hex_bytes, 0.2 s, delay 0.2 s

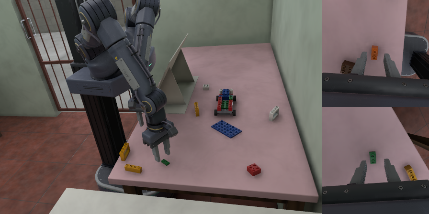R -81 634 749, 0 100 0, -74 0 -67, 38. L -149 630 957, 0 100 0, -92 0 40, 36. Base. Camera 1417, -7 50 86, 99 14 0

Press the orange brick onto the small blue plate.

800800800800800800A807E17F486A7FD7FD7E9AB0800800800
